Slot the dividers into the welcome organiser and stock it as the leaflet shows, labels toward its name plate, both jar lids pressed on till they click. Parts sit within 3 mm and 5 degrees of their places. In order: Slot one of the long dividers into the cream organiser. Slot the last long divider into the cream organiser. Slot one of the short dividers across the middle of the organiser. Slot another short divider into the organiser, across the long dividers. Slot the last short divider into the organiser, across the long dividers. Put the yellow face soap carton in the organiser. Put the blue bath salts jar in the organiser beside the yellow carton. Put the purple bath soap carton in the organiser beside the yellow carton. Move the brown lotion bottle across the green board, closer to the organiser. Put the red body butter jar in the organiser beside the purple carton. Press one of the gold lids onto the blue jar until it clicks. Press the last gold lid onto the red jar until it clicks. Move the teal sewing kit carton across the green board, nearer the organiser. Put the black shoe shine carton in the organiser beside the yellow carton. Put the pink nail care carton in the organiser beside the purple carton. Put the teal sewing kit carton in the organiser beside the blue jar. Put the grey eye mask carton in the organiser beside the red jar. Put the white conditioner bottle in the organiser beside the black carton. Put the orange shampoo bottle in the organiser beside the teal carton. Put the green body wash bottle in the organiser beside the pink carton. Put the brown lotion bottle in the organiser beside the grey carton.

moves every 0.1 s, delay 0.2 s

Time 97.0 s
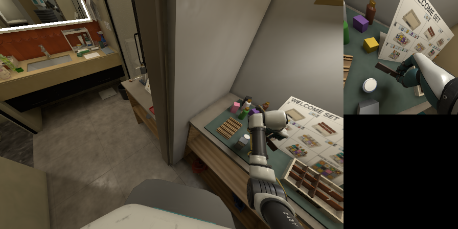C548 R640648337500600497598501521000t515538624i524552625m506553625r490542556l478541551e582621263

R530500461501519499500
R533500457500521499500
R532500457500522499500
R532499457500523499500
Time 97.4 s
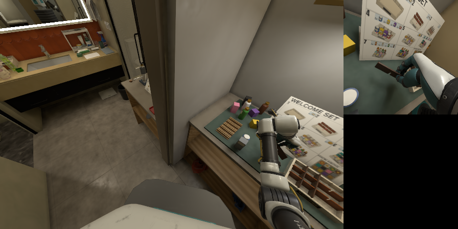C548 R653649322499600498600501494000t515538624i524552625m506553625r490542556l478541551e591620254

R532500456500523498500
R532499456499523498500
R531500455498523498500
R530501455498522498500
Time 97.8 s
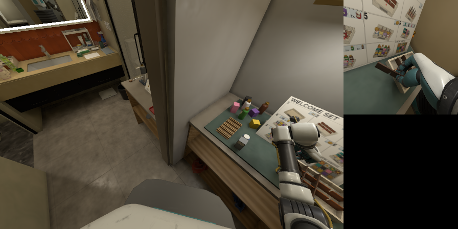C548 R664650307500600498595499467000t515538624i524552625m506553625r490542556l478541551e599617248

R531503455498521498500
R532505455499520498500
R532506457500519498500t502512496i499494498m499495497r500501499l500501499
R530507458500518498500
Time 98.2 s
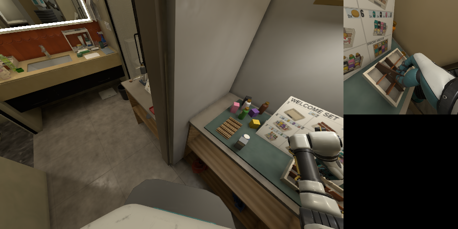C548 R677651290502600496581496441000t515538624i524552625m506553625r490542556l478541551e606612242

R528507461500517498500
R521508470499513499500
R513508481500508499500
R505505491
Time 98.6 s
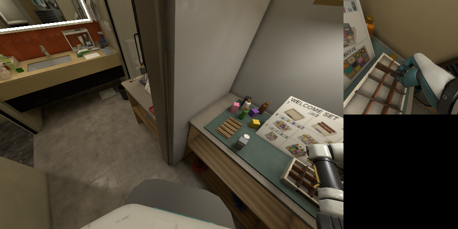C548 R690656273503600495562495422000t515538624i525552626m506553624r490543556l478542551e612606240

R500501497500501499500
hold
hold
hold
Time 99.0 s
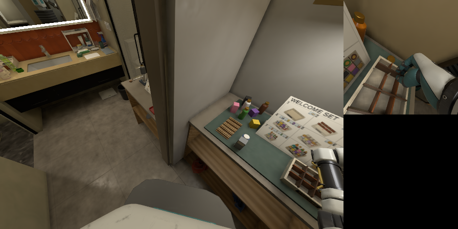C548 R692657271503600495560494420000t515538624i525552626m506553624r490543555l478542551e613605240

R499500499500500499500
R499501499
R499501499500500499500
R498500500
R498500500
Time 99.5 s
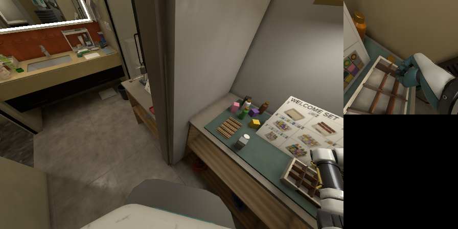C548 R692658270504600495560494420000t515538624i525552626m506553624r490543555l478542551e612606240

R498501499
R499501499
R499502499i498493497m500495498
hold
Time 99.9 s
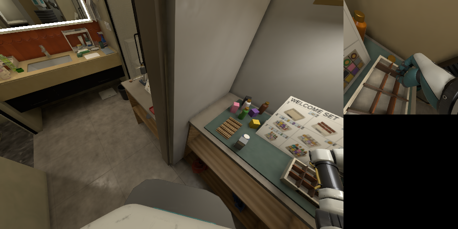C548 R692659270504600495560493420000t515538624i525552626m506553624r490543555l478542551e612606241

hold
hold
hold
hold
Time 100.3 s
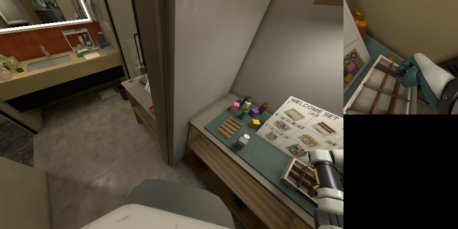C548 R692660270504600495560493420000t515538624i525552625m506553625r490543555l478542551e612606241

hold
R499500499499500500500
R499502499
R498504500499500500500
R498503500
R499502500
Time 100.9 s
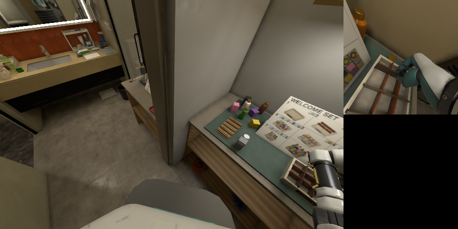C548 R693661270504600494560493420000t515538624i525552625m506553625r490543555l478542551e611606242

R499501500
R498501499501500499500
R497502499
R499498499500500500500
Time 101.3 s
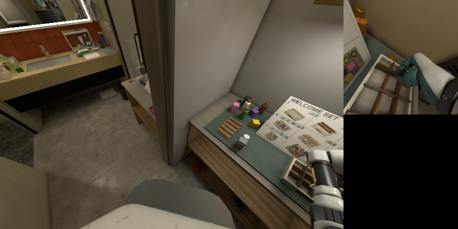C548 R693662270504600494560492420000t515538624i525552625m506553625r490543555l478542551e611607244

R499498500
R499498500500500500500
hold
hold
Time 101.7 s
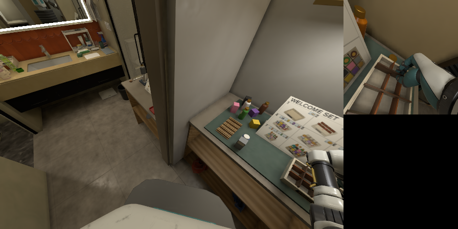C548 R693662270505600494560492420000t515538624i525552625m506553625r490543555l478542551e611607244

hold
R499495500
R498491500
R498488500
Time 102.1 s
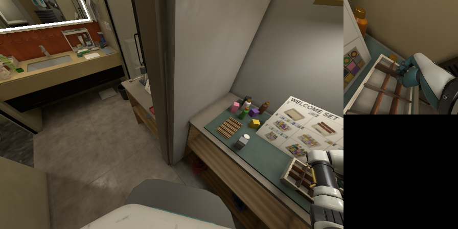C548 R693662270505600494560492420000t515538624i525552625m506553625r490543555l478542551e611607243

R498488499
R499491499
hold
hold
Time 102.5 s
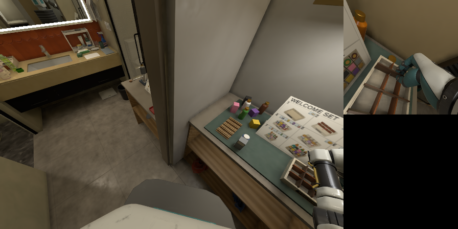C548 R693659271505600494560492420000t515538624i525552625m506554625r490543555l478542551e611606242

hold
R498498499501500499500
R497499498501501498500
R497499498501502498500
R497499498501501498500
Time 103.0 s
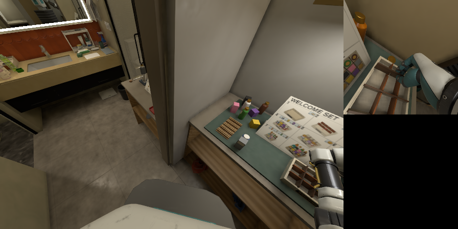C548 R693659271505600495560493420000t515538624i525552625m506554625r490543555l478542551e612606241

R497499499
R498500499
R498500500
R498501500
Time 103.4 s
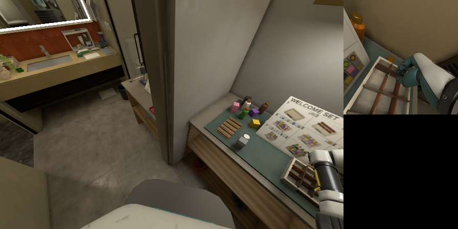C548 R692659270508600496558492419000t515538624i525552625m506554625r490543555l478542551e612607239

R499502500
R499502499
hold
hold
